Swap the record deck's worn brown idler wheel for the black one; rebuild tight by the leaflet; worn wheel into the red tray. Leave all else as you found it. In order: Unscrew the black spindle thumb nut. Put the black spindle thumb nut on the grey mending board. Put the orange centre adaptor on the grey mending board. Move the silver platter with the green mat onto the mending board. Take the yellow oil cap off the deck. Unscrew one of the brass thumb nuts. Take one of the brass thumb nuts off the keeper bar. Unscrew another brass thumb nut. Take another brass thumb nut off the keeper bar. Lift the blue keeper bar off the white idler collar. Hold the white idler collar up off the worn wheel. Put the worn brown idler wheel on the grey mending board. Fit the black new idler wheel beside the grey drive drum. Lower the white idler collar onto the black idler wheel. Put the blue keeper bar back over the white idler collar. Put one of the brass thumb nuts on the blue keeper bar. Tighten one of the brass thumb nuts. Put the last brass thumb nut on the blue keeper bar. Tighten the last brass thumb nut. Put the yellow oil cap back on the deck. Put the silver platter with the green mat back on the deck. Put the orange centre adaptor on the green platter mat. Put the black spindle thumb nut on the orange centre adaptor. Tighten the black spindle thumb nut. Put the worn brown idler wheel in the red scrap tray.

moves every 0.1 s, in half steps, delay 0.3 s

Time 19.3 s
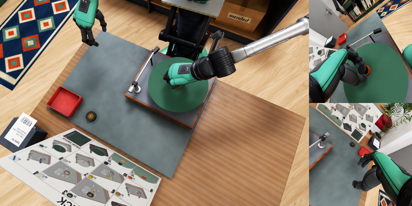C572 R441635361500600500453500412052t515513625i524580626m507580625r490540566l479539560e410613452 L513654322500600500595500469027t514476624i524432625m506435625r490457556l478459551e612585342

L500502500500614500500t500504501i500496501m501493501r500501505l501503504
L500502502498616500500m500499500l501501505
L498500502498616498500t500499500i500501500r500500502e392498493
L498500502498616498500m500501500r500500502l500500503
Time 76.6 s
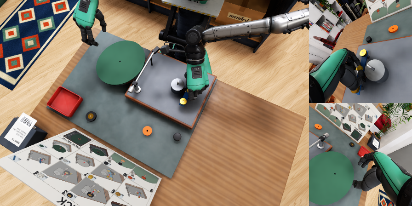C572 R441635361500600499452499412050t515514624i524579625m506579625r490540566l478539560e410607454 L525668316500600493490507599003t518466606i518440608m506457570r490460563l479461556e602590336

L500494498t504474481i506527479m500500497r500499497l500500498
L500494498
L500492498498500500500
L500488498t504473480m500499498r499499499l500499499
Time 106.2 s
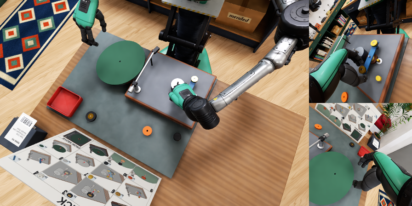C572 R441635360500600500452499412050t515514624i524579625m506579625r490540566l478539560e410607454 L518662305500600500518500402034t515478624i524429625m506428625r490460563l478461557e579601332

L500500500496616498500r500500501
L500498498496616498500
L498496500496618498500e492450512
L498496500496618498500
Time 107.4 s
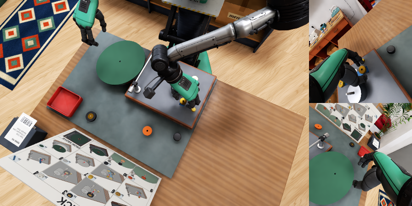C572 R441635360500600500452499412050t515514624i524579625m506579625r490540566l478539560e410607454 L518662305500600500420500560034t515478624i524429625m506429625r490460566l478461560e575584336

L502500500498616500500
L502502500498614502500
L502504500500606502500
L504504498500596502500
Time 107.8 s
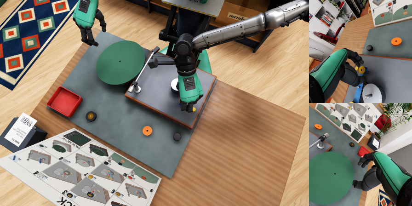C572 R441635360500600499452499412050t515514624i524579625m506579625r490540566l478539560e410607454 L517662305500600500490500599034t515478624i524429625m506429625r490460566l478461560e595582338

L502502496498572502500
L500500496498536502500
L500500498
hold
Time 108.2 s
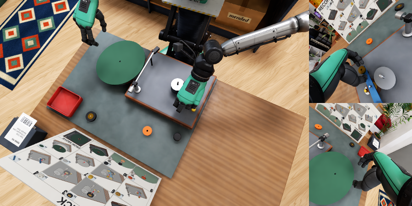C572 R441635360500600499452499412050t515514624i524579625m506579625r490540566l478539560e410607454 L518663305501600500567499574034t515478624i524429625m506429625r490460566l478461560e614588341

hold
L502500498502498500500t500495500i500505500m500505500
L502500498502496500500e500508498
L500500500500492500500t500495500i500505500m500505500e504512498
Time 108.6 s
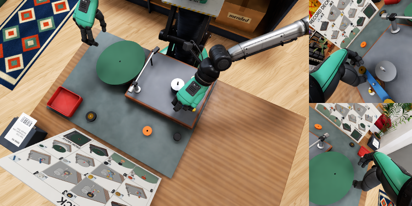C572 R441635360500600499452499412050t515514624i524579625m506579625r490540566l478539560e410607454 L517663305500600500574500568034t515478624i524429625m506429625r490460566l478461560e615589342

L500500500500490502500t500496500i500505500m500505500e506516498
L500498500500486500500t500501500i500505500m500505500
L500498500500482500500i500505500m500505500
L500498500500472500500i500503500m500505500
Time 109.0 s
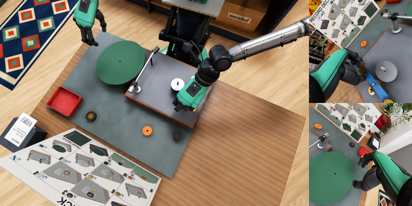C572 R441635360500600500452499412050t515514624i524579625m506579625r490540566l478539560e410607454 L518663305500600500571500570024t515473625i524434625m506434625r490460566l478461560e616591341

L500498500500464500500i500499500m500505500
L500500502502450500500t500494499i499502499m500502499
L500500502502436500500t501487497i499506498m499505497r500500498l501500498
L500498502502416500500t502483496i499508498m499508496r500500497e429480482
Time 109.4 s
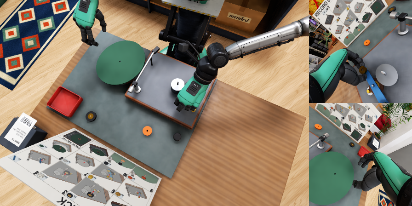C572 R441635360500600499452499412050t515514624i524579625m506579625r490540566l478539560e410607454 L518663305499600500562500579021t515475625i524438626m507439626r490460566l478461560e614590341

L500498502502398500500t502483495i499509497m499510495r500500497l501500497
L498498502500388500500r500500497
L498498502500386500500t502483495i498509497m500510495r500500497l501500498
L498498502502386498500m500510496r500500497l501500498e394496493
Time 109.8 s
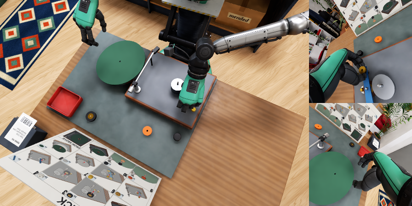C572 R441635360500600500452499412050t515514624i524579625m506579625r490540566l478539560e410607454 L518663305499600501521499598018t515472624i524439625m506439626r490460564l479461558e606588338

L498498502504386500500r500500497l500500498
L498498502502386500500
L498498502502386500500r500499497l500500498
L498500500502386500500
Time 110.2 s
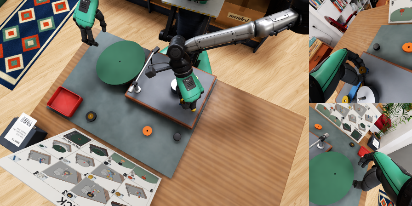C572 R441635360499600500452499412050t515514624i524579625m506579625r490540566l478539560e410607454 L518662305499600499436500577017t514472624i524440625m506439625r490460560l479461555e581587335

L498500500504386500500
L500498500502386502500t504483495r500499499l500499499
L500500500502386502500
L500500498502384502500e486528498
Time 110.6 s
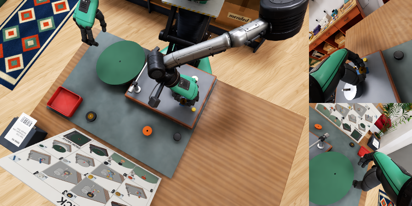C572 R441635360499600499452499412050t515514624i524579625m506579625r490540566l478539560e410607454 L518662305500600499400500507017t513472624i524440625m506439626r490459557l479461553e568595335

L500498498502384502500t504483495r499499499l500499499
L500498498500386502500
L500498496500386504500
L502498496500384504500
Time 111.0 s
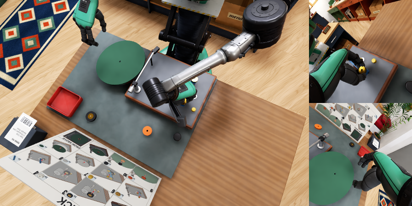C572 R441635360500600499452499412050t515514624i524579625m506579625r490540566l478539560e410607454 L518662305501600499426500432017t514472624i524440625m506439626r490458557l478460552e565601334

L502498494502384504500
L502500494502384504500e604490495
L502498494500384504500
L504498494500384504500
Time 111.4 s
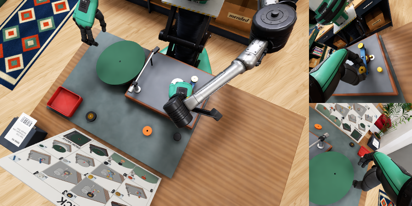C572 R441635361500600499452499412050t515514624i524579625m506579625r490540566l478539560e410607454 L517662305502600499498499400017t515472624i524440625m506439626r490458556l478459551e578603332

L504498494500384504500
L504498494500384504500
L504496496500392504500
L504490498500432504500
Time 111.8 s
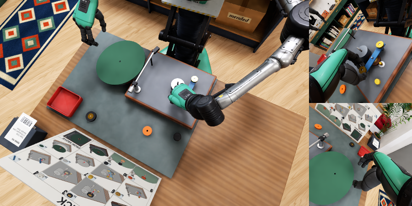C572 R441635361500600499452499412050t515514624i524579625m506579625r490540566l478539560e410607454 L517662305502600501571499430017t516471624i524439625m506439626r490458556l478459551e601600334

L502484498498472504500t501485496m499511495r500499500
L502482498
L502480498
L502480498e500486504
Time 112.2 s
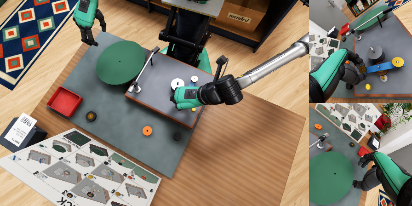C572 R441635361500600499452499412050t515514624i524579625m506579625r490540566l478539560e410607454 L517662305501600502599499483017t516471624i524439625m506439626r490458556l478459551e612596338

L500482500t500483495m500509496
L500488500
L500496500
hold
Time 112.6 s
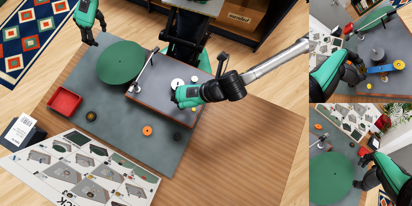C572 R441634360500600499452499412050t515514624i524579625m506579625r490540566l478539560e410607454 L518658305500600501599500484017t516472624i524440625m506440625r490457556l478459551e613593339

hold
L480498501
L458500501
L444500500
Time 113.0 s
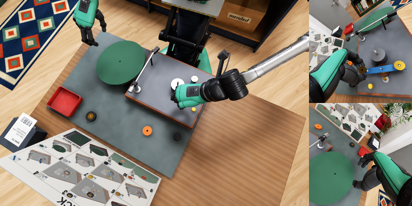C572 R441635360500600500452499412050t515514624i524579625m506579625r490540566l478539560e410607454 L518657305500600500599500484017t516472624i524440625m506440625r490457556l478459551e613593339

L442502500500502500500
L444504500t499483495
L448510502
L460526501
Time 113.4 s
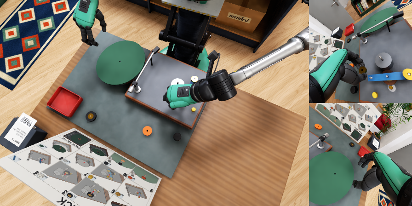C572 R441635360500600500452499412050t515514624i524579625m506579625r490540566l478539560e410607454 L508657305500600501599500484017t516472624i524440625m506440625r490457556l478459551e604593336

L474540499
L488542498
L496536500
L500526500498500500500
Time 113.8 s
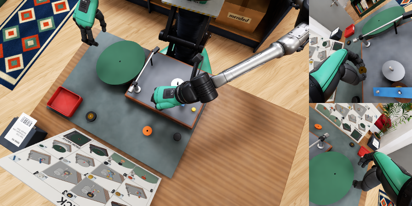C572 R441635360500600499452499412050t515514624i524579625m506579625r490540566l478539560e410607454 L499661305500600501599500483017t514472624i523440625m506439625r490457556l478459551e597594334

L502518502
L500512500
L500512500
hold
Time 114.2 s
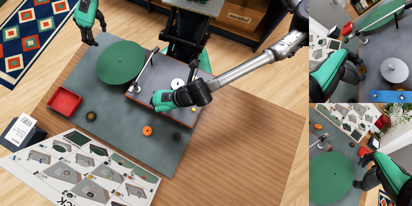C572 R441635360500600499452499412050t515514624i524579625m506579625r490540566l478539560e410607454 L498668305500600500599500483017t514472624i523440625m506439625r490457556l478459551e595597333

hold
hold
Lt501491498i499504499m500505498
Lt501500500i500501500m500501500
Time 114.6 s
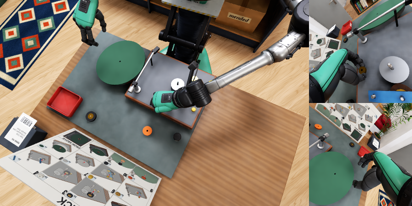C572 R441635360500600499452499412050t515514624i524579625m506579625r490540566l478539560e410607454 L498670305500600500599500483017t514472624i523440625m506439625r490457556l478459551e594598333

Lt500501500i500499500m500499500
Lt500501500i500498500m500498500
Lt500501500i500498500m500498500
Lt500502500i500497500m500497500
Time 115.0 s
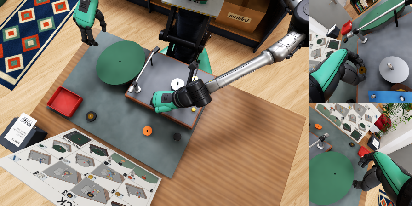C572 R441635360500600499452499412050t515514624i524579625m506579625r490540566l478539560e410607454 L498670305500600500599500483020t514474625i524440625m506439626r490457556l478459551e594598333

Lt500508500i500490500m500491500r500502503l500501501
Lt501507500i500490500m500491500r500503504l501502505
Lt501503500r500502506
Li500497500
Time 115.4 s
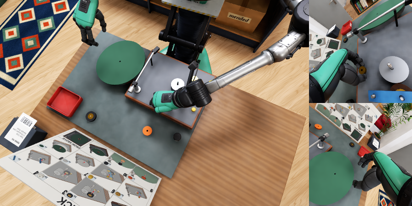C572 R441635360500600499452499412050t515514624i524579625m506579625r490540566l478539560e410607454 L498670305500600500599500483025t514475624i524436625m506435626r490457556l478459551e594598333

Ll500500502
Lr500500502l500500502
L500490502r500500502
L500470502r500500502l501500502
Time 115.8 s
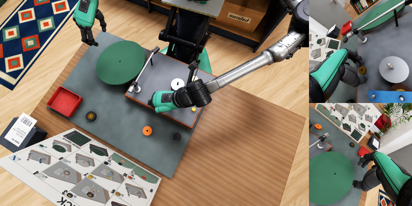C572 R441635360500600499452499412050t515514624i524579625m506579625r490540566l478539560e410607454 L498670305500600500599500483038t515480624i524427625m506427626r490460563l478461557e594598333

L504450502500508500500r500500502
L510438502500520500500
L522440501500544500500l500500501
L534450503500574498500
L540464505500596498500
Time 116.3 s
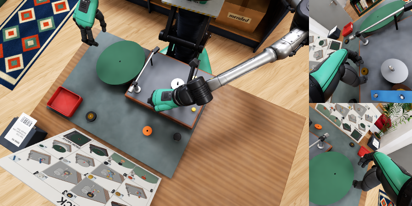C572 R441635360500600499452499412050t515514624i524579625m506579625r490540566l478539560e410607454 L499663305500600500598500479038t515480624i524427625m506427626r490460565l479461559e596595334

L540472509500604498500
L536480511500604498500
L530486515500604498500
L525492517500604498500
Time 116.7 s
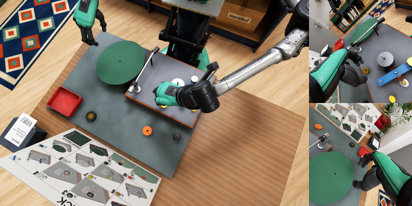C572 R441635360500600499452499412050t515514624i524579625m506579625r490540566l478539560e410607454 L506653306500600499573500432038t515480624i524427625m506427626r490460566l479461560e589598332

L521496517500604498500e426494506
L519500517500604496500
L517500517498604496500e450482512
L515502520498604498500e464462515
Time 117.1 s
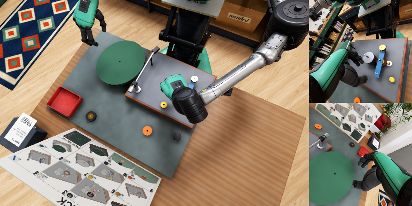C572 R441635360500600500452499412050t515514624i524579625m506579625r490540566l478539560e410607454 L512650308499600499509500400038t515480624i524427625m506427626r490460566l479461560e575599332

L515500520498604498500e479450517
L515500520498604498500e485436522
L515502520498604498500e499440520
L515502518498602498500e513450516
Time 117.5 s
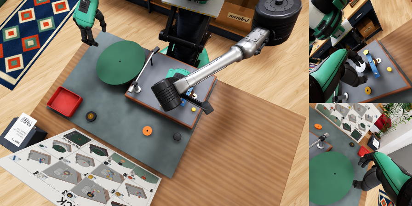C572 R441635360500600500452499412050t515514624i524579625m506579625r490540566l478539560e410607454 L515650312499600500440499420038t515480624i524427625m506427626r490460566l479461560e568592335

L515504518498602498500e526464509
L515500518498602498500e538468507
L515500518498602498500e548470506
L515500520498602500500e558470508
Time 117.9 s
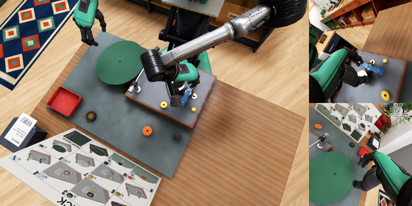C572 R441635361500600499452499412050t515514624i524579625m506579625r490540566l478539560e410607454 L519651315499600500402499482038t515480624i524427625m506427626r490460566l479461560e571581338

L517500519498602500500e568474510
L517500519498602498500
L517502517498602498500e590502505
L515500518498602500500
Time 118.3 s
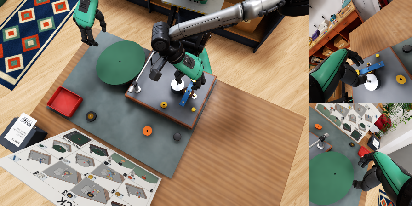C572 R441635360500600500452499412050t515514624i524579625m506579625r490540566l478539560e410607454 L522651319499600500415499552038t515480624i524427625m506427626r490460566l479461560e583575340

L517500517500602500500
L517500517500602500500
L517502517498600500500e617536532
L517502517498598500500
